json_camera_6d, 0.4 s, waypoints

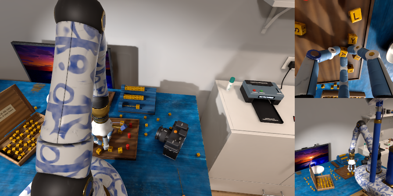R -191 198 800, -7 79 61, -57 47 -67, 18, tips 0 -17 146, 15 9 146, -14 8 146. Base. Camera 731, 3 -73 -68
{"arm": {"position": [-0.191, 0.198, 0.800], "rotation": [0.818, 0.395, -0.418, -0.571, 0.473, -0.671], "gripper": 0.018, "thumb": [0.000, -0.017, 0.146], "index": [0.015, 0.009, 0.146], "middle": [-0.014, 0.008, 0.146]}, "base": [0.000, 0.000, 0.000]}

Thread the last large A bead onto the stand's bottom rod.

{"arm": {"position": [-0.183, 0.156, 0.770], "rotation": [0.764, 0.438, -0.474, -0.642, 0.438, -0.629], "gripper": 0.003, "thumb": [0.000, -0.015, 0.145], "index": [0.011, 0.006, 0.144], "middle": [-0.010, 0.006, 0.144]}, "base": [0.000, 0.000, 0.000]}
